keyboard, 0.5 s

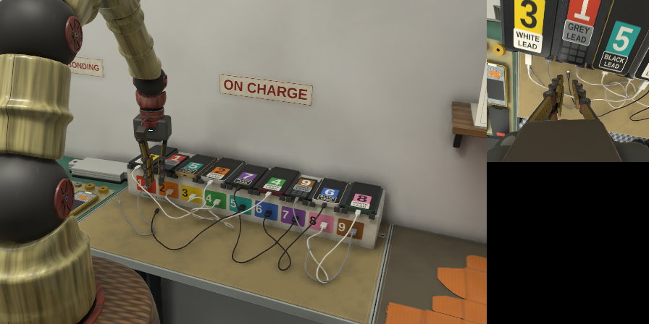R -229 574 1188, 0 100 0, 99 0 -11, 19. Base. Camera 682, 1 40 92, 100 -3 0

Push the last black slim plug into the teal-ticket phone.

> d1 f55 s15 q1
